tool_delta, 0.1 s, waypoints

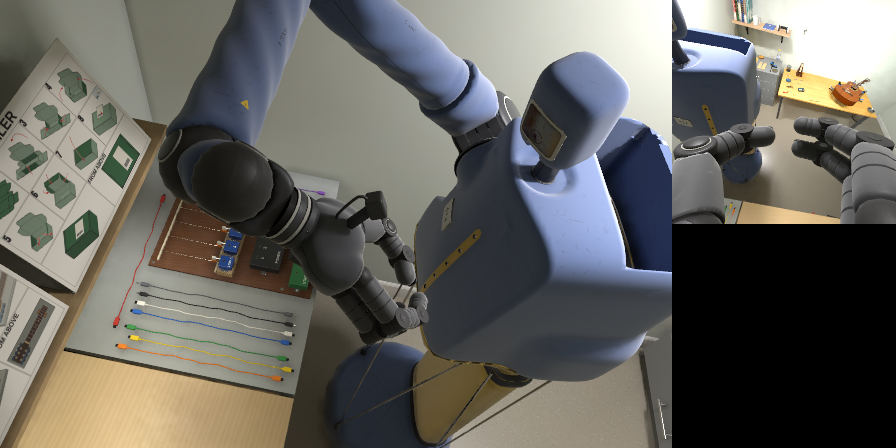R 162 570 281, 80 59 -12, -6 -13 -99, 20, tips 0 -22 158, 15 20 160, -15 20 160. Base. Camera 1557, 10 83 55, 99 -12 0

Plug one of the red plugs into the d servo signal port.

R484470494500519502500t500501501i500500500m500500500 B500500500
